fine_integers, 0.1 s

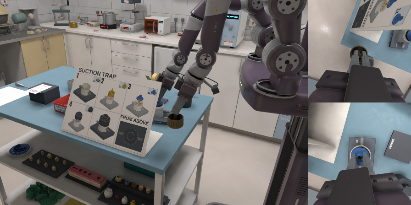R 506 -51 113, 40 13 -91, 30 -95 0, 20. L 374 201 196, 38 1 -92, 3 -100 0, 11. Base. Camera 253 1008 613, 22 -87 -43, -97 -26 3
50614,-5080,11283,-29720,-4499,-6470,2015,37426,20120,19630,-30786,-501,-6113,1065,0,0,0

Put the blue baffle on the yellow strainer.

50592,-5048,9891,-29712,-4487,-6488,0,37437,20126,19637,-30792,-502,-6113,40,-19,5,0
